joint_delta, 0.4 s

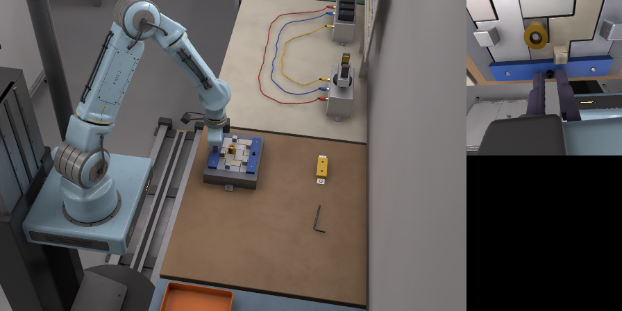R joints -64 32 -31 125 23 36 -9, 372 260 916, 0 0 -100, 15 -99 0, 15. Torso joints 531. Base. Camera 611 -1035 2163, -10 71 -70, 99 16 2

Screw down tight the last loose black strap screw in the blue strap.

R480507468502527511532485 B500500500
